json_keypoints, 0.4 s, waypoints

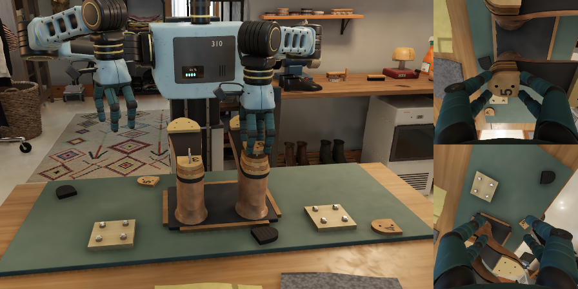R 469 -274 1125, 0 0 -100, -93 -36 0, 62, tips 19 -39 131, 19 39 131, -19 40 131, -19 -39 131. L 569 17 1080, 0 0 -100, -99 11 0, 42, tips 18 29 130, 19 -29 131, -19 -31 131, -19 29 131. Base. Camera 1293 -238 1383, -90 21 -37, 23 97 0
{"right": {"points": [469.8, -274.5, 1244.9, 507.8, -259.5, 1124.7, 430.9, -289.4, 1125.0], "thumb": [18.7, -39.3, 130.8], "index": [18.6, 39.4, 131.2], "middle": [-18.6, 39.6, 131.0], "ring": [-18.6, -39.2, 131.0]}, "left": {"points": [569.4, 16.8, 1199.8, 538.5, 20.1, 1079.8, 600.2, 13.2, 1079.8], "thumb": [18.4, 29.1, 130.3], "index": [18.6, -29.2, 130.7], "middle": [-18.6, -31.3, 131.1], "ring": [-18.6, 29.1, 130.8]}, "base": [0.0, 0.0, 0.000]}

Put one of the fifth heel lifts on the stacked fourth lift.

{"right": {"points": [469.9, -274.3, 1244.8, 507.9, -259.4, 1124.7, 431.1, -289.2, 1124.9], "thumb": [18.6, -39.5, 130.8], "index": [18.6, 40.0, 130.8], "middle": [-18.6, 39.6, 131.2], "ring": [-18.6, -39.6, 130.9]}, "left": {"points": [568.4, 16.6, 1198.5, 535.0, 20.1, 1078.5, 601.7, 12.7, 1078.5], "thumb": [18.4, 32.6, 130.5], "index": [18.6, -32.4, 130.8], "middle": [-18.6, -34.5, 131.0], "ring": [-18.6, 32.6, 131.0]}, "base": [0.0, -0.1, 0.000]}
